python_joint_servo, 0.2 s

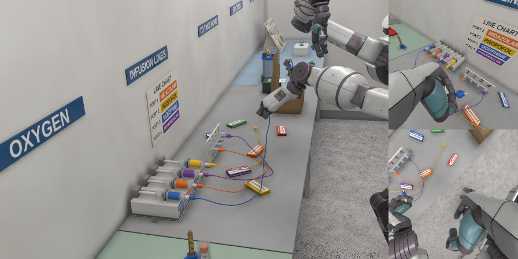R joints 147 47 -75 120 -50 86 6, 500 -9 488, 14 85 -50, -20 -47 -86, 16, tips 24 33 133, 26 83 135, 9 55 93. L joints 124 48 -86 114 69 -66 114, 755 45 257, 7 -65 -75, -88 -40 27, 0, tips 24 -46 133, 28 -66 135, 9 -55 84. Torso joints 411. Base. Camera 1225 1721 907, -9 -92 -38, -99 12 -7
right.servo_j([2.572, 0.826, -1.308, 2.090, -0.872, 1.505, 0.099])
right.gripper.move(0.016)
right.move_thumb(0.024, 0.033, 0.133)
right.move_index(0.026, 0.083, 0.135)
right.move_middle(0.009, 0.055, 0.093)
left.servo_j([2.170, 0.843, -1.500, 1.995, 1.204, -1.148, 1.982])
left.gripper.move(0.000)
left.move_thumb(0.024, -0.046, 0.133)
left.move_index(0.028, -0.066, 0.135)
left.move_middle(0.009, -0.055, 0.084)
torso.move(0.411)
base.move(0.000, 0.000, 0.000)

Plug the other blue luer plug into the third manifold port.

right.servo_j([2.574, 0.826, -1.306, 2.089, -0.870, 1.505, 0.100])
left.servo_j([2.182, 0.683, -1.516, 1.854, 1.269, -1.268, 2.147])
left.move_thumb(0.024, -0.049, 0.131)
left.move_index(0.029, -0.063, 0.134)
left.move_middle(0.009, -0.055, 0.083)
torso.move(0.410)
